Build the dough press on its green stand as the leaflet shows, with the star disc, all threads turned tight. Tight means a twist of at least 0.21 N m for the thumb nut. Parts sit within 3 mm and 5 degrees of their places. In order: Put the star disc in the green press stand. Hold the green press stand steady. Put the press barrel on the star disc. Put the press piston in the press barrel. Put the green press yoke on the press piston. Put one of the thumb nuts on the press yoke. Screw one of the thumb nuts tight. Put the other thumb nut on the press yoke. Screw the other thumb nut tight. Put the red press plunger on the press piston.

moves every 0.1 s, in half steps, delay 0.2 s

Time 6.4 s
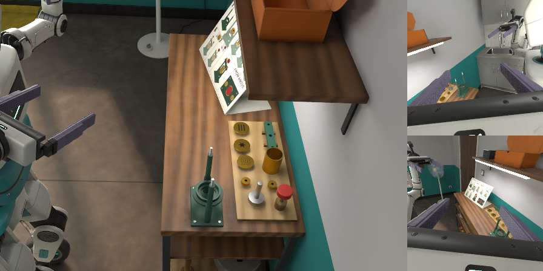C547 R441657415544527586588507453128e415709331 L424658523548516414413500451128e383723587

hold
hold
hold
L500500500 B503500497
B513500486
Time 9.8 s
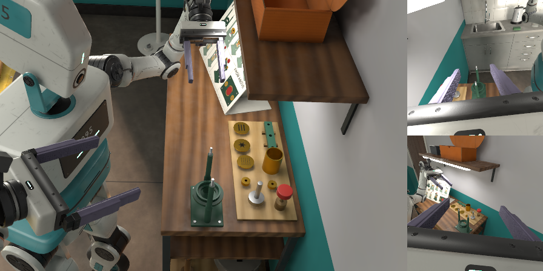C547 R473656375574527562562507422128e416709307 L519695480511543410401498487076e485734551

L535582507531496504500
L535584507535496507500
L536586509535494507500
L537588510534494505500
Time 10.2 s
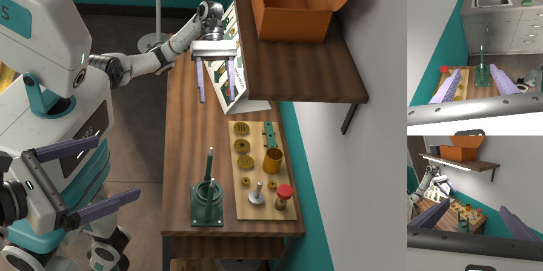C547 R473656375574527562562507422128e416709307 L527714481511562422401497484076e481733555

L539590511534496505500
L539590511535496507500
L537584515535496507500
L535576520534496505500e525464496
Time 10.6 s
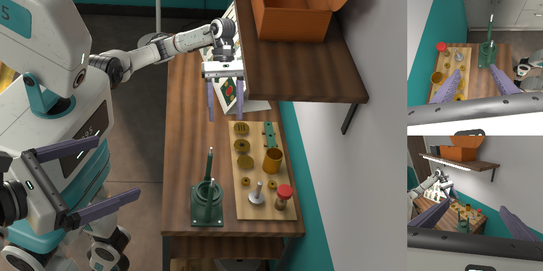C547 R473656375574527562562507422128e416709307 L537737483508583445402496480076e481722559

L537572524531494504500e534502478
L538572526531494504500
L539574536532496506500
L543570548532496506500
